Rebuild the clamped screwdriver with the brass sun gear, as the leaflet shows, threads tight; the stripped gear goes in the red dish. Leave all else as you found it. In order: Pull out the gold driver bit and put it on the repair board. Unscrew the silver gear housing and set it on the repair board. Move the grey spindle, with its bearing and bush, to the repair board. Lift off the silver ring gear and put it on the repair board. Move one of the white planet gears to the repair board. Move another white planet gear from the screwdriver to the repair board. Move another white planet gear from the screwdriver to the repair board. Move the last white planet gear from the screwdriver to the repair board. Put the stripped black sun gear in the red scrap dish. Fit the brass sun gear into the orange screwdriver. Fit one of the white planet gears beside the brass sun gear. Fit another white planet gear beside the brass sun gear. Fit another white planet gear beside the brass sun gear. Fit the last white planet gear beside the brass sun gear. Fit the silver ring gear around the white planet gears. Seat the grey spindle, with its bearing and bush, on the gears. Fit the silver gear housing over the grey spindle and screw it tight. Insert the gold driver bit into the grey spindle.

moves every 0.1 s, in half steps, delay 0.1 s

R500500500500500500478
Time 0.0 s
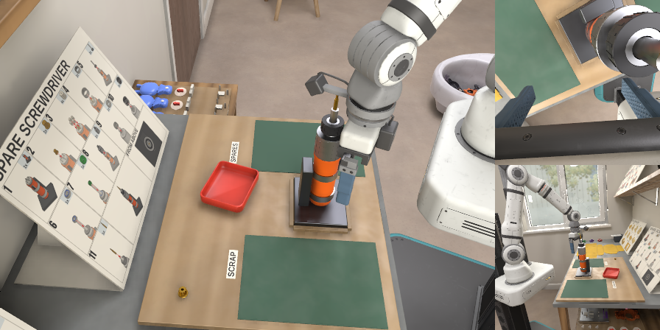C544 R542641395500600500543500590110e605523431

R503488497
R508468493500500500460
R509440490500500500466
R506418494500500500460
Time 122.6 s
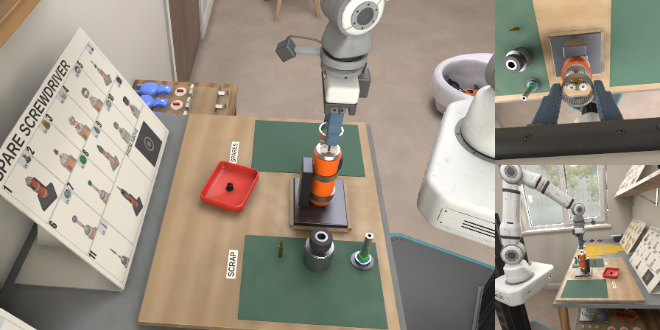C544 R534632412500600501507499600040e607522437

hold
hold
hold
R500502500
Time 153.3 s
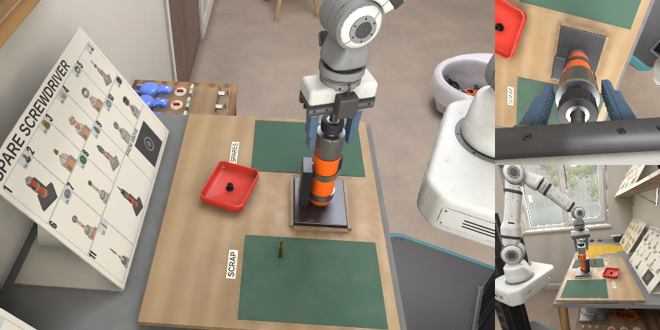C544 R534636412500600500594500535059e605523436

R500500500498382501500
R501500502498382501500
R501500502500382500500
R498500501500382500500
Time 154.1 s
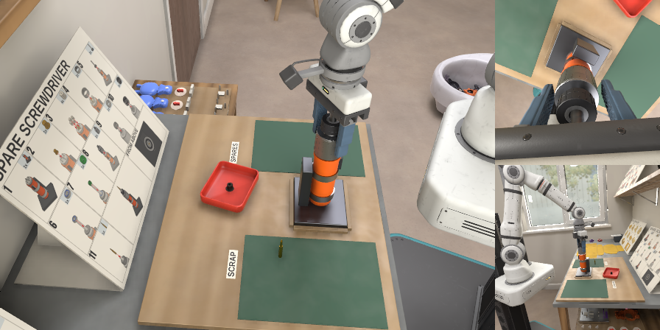C544 R534636412500600500446500584059e605523436

R500500500500382500500
R500500500500382500500
R500500500500382500500
R499500498500382500500
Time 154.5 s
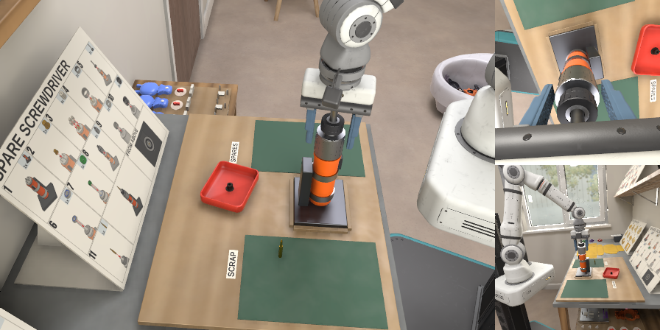C544 R534636412500600500400500510059e605523436

R500500500500382500500
R500500500500382500500
R500500500500382500500
R500500500498382501500
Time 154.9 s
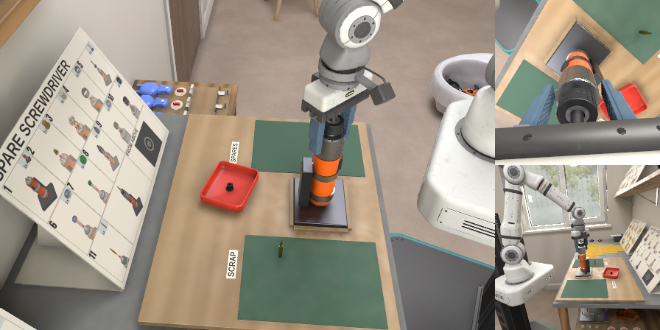C544 R534636412500600500430500428059e605523436

R500498500498382501500
R500498500500390500460
R499500498501432502460
R500500500500476500460
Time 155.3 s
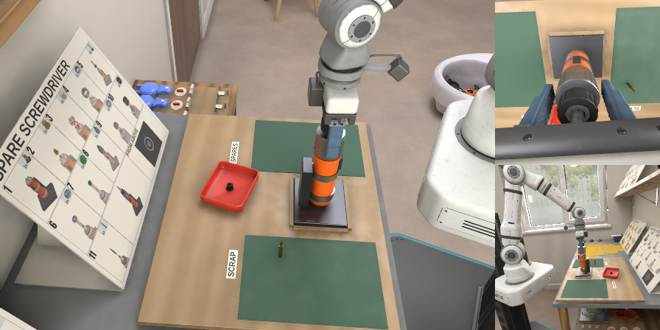C544 R534636412500600500505500400056e605523436

R501500502500496500460
R500500500500500500490
R500500500500502500490
R500500500500502500490
hold
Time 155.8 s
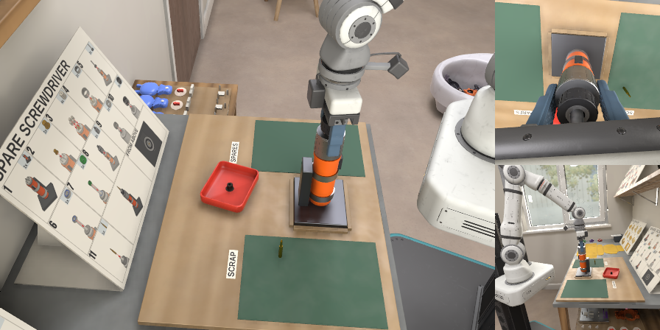C544 R534636412500600500509500400048e605523436

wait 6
R500500500500550500500
R500500500500600500500
R500500500500616500500
R500500500500616500500
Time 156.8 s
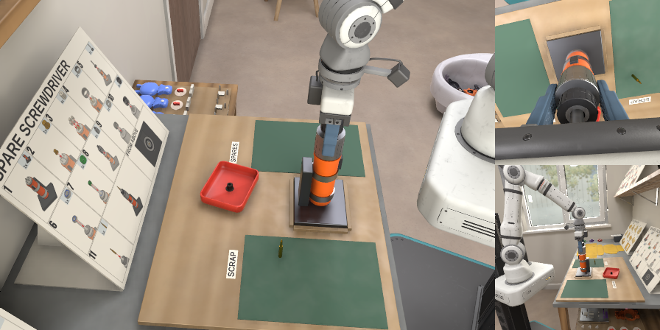C544 R534636412500600500472500404048e605523436

R500500500500618500500
R500500500500618500500
R500500500500618500500
R500500500500618500500
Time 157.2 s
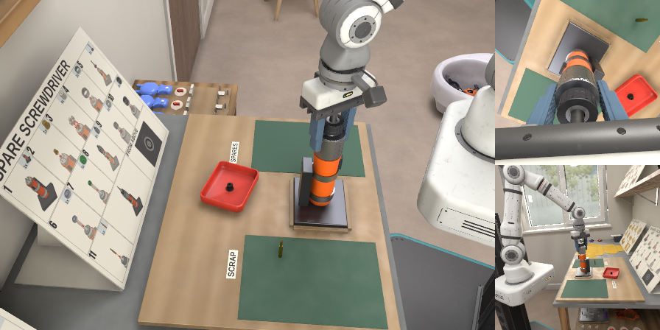C544 R534636412500600500408500461048e605523436

R500500500500618500500
R500500500500618500500
R500500500500618500500
R500500500500618500500
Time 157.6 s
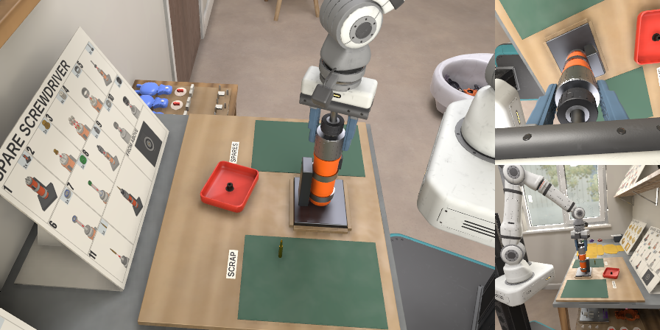C544 R534636412500600500412500547048e605523436

R500500500500618500500
R500500500500618500500
R500500500500618500500
R500500500500618500500
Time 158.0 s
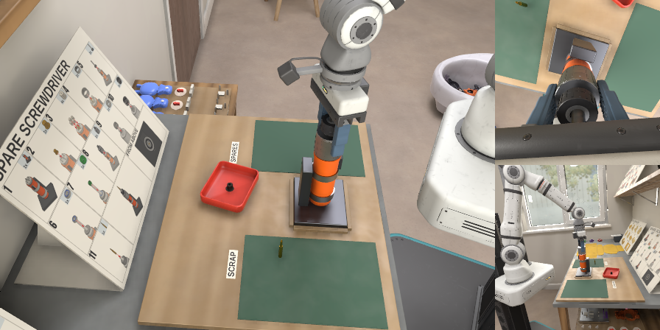C544 R534636412500600500482500598048e605523436

R500500500499618498500
R498500501499618498500
R498500501500620500500
R498500501500620500500
